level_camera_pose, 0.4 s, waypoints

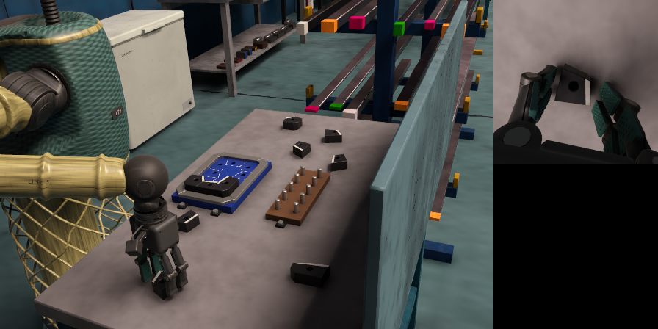R -221 657 783, 0 100 0, -79 0 62, 62. Base. Camera 687, -4 47 88, 100 8 0
R445664446500600500421500562062 B500500500

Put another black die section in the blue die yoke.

R445664446500600500421500562035
